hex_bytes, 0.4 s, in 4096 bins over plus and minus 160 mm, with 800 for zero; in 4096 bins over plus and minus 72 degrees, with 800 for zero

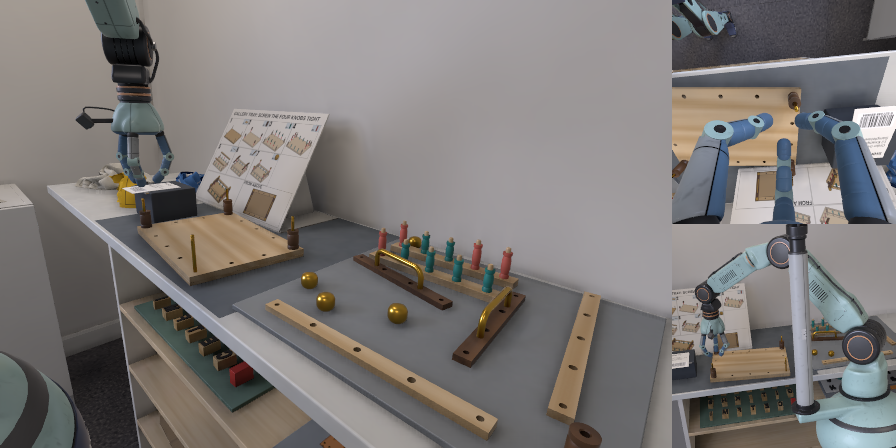R -391 155 784, 0 100 1, -17 -1 99, 30, tips 0 -23 146, 20 11 146, -19 11 146. Base. Camera 284, 1 30 96, 100 -3 0

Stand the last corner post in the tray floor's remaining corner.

5504847A3800800800CA1800800800800800800800800800800800800
